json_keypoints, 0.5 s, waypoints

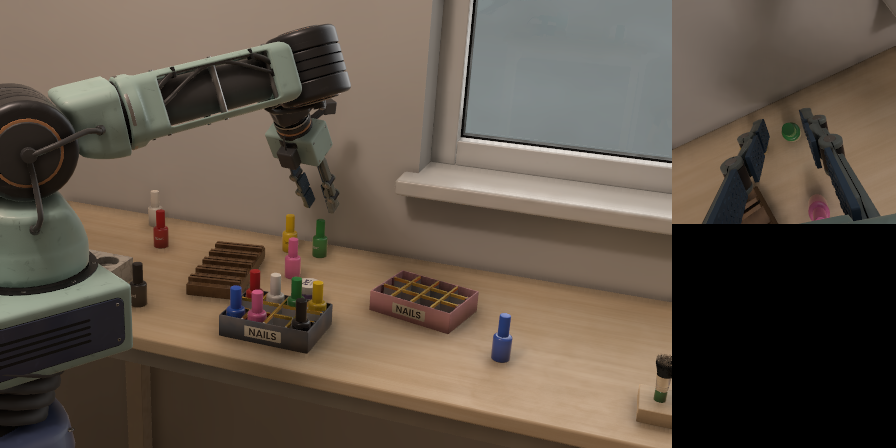R 705 284 118, 50 17 -85, 32 -95 0, 40. Camera -329 -894 637, 64 69 -34, 75 -66 4
{"arm": {"points": [645.5, 263.4, 220.6, 695.4, 312.3, 118.5, 714.6, 255.4, 118.3]}}

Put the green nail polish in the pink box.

{"arm": {"points": [648.3, 262.2, 176.7, 698.6, 311.1, 74.8, 717.6, 255.0, 74.5]}}
